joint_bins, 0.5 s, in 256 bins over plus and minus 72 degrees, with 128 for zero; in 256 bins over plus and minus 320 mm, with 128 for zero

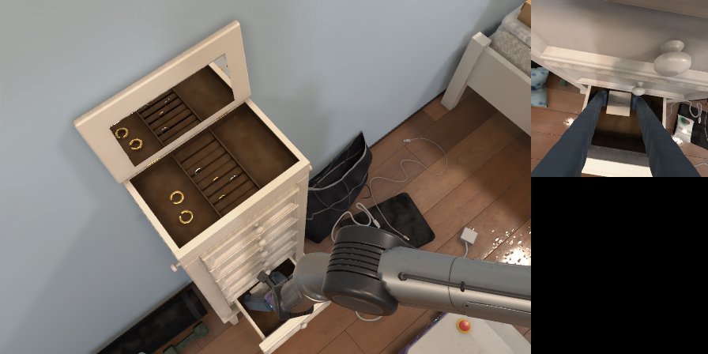R joints -34 109 61 59 -13 -28, 707 368 334, 34 1 -94, 4 -100 1, 85. Torso joints 343. Camera 385 515 1912, 37 -23 -90, -62 -79 -5

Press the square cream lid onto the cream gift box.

127 124 137 114 124 143 114 128
